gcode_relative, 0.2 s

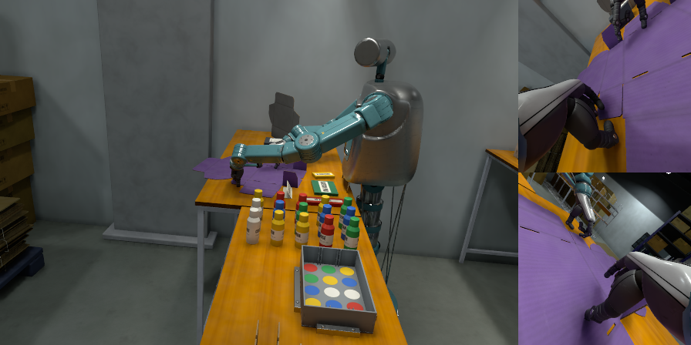R 510 -13 33, 28 18 -94, 79 52 33, 50, tips 15 3 125, 15 92 125, 6 44 74. L 598 236 4, 6 -11 -99, -47 87 -12, 16, tips 17 -25 107, 17 -68 107, 6 -43 74. Base. Camera 131 1799 658, 21 -91 -34, -97 -25 6

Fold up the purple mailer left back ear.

T1 G91 G1 X0.0 Y0.3 Z-0.3 A0.0 B0.0 C0.0 S51.6
T2 G91 G1 X0.0 Y-2.6 Z-6.0 A0.0 B0.0 C0.0 S15.5
